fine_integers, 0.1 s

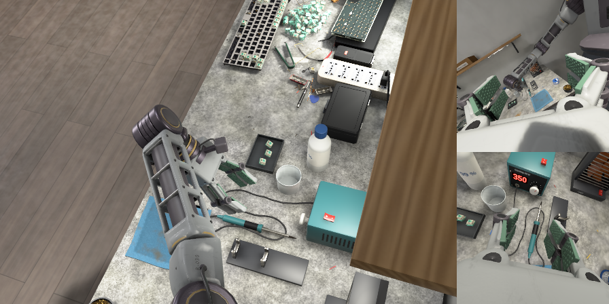R 600 -411 105, 1 -67 -74, -100 0 0, 60. L 458 81 397, -22 -97 -7, -95 23 -20, 112. Camera 105 -651 1032, 52 26 -81, 34 -94 -9
59950,-41077,10480,17967,-17915,6977,6000,45819,8116,39692,9612,-14970,11590,11200

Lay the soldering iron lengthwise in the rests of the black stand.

59470,-41769,9516,17965,-17913,6977,2501,45815,8124,39693,9606,-14975,11600,11200
